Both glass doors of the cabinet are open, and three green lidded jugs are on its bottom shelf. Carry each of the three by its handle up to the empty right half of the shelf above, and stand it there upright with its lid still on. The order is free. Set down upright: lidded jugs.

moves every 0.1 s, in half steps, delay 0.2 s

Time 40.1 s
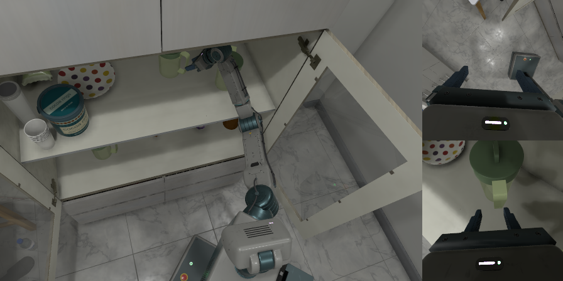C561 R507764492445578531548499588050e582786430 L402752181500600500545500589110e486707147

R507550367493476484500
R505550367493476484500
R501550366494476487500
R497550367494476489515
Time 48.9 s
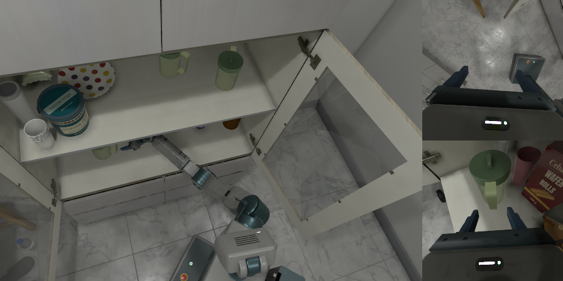C561 R423883444427568505507500600065e536863390 L402784181500600500545500589110e486738147

R460518505
R438536507502502502500
R429550509
R436552506
R448544505
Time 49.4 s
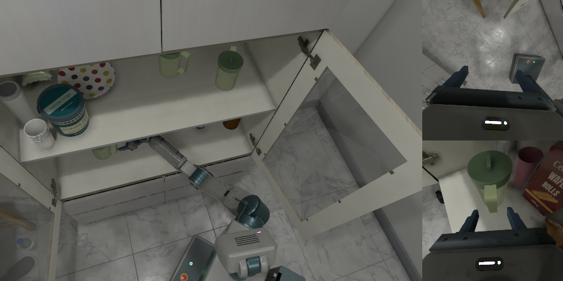C561 R419885445427568505507500600065e530860389 L402783181500600500545500589110e486738147

R465532504
R477522504
R487510502
hold
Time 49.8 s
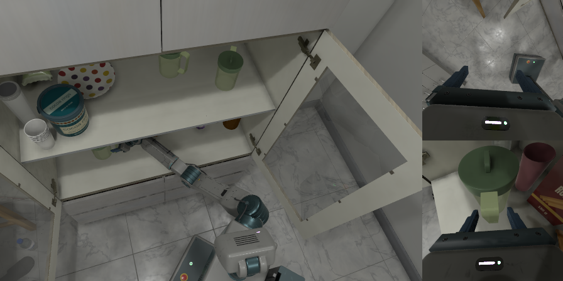C561 R408895446427568506508500600065e520852388 L401784181500600500545500589110e486738147

hold
R502498500500500500460
R504498501500500500460
R504498501500500500460
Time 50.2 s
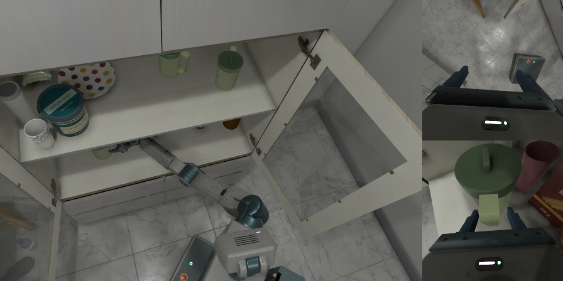C561 R406897446427568506508500600065e518850388 L402784181500600500545500589110e486738147

R504498501500500500460
R502498500500500500461
hold
hold
